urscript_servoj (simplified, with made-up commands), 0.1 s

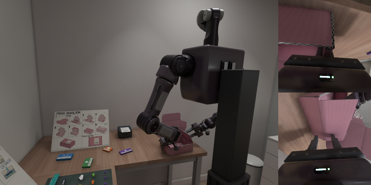R joints 18 65 -89 95 15 16 113, 335 -175 86, 45 71 -54, 6 58 81, 45. L joints 5 26 -76 88 34 -48 44, 355 43 23, 56 -6 -82, 10 100 0, 9. Torso joints 931. Base. Camera -472 677 602, 88 -45 -15, -45 -89 2
right: servoj([0.3205, 1.1290, -1.5553, 1.6648, 0.2568, 0.2844, 1.9755])
right: rq_move(151)
left: servoj([0.0886, 0.4454, -1.3349, 1.5342, 0.5967, -0.8337, 0.7729])
left: rq_move(234)
set_torso([0.931])
set_base([0.000, 0.000, 0.0000])

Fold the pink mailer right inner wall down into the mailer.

right: servoj([0.3483, 1.1256, -1.5712, 1.7632, 0.2317, 0.0833, 1.9193])
left: servoj([0.0894, 0.4407, -1.3419, 1.5267, 0.6109, -0.8258, 0.7703])
left: rq_move(239)
set_base([0.000, 0.000, -0.0002])
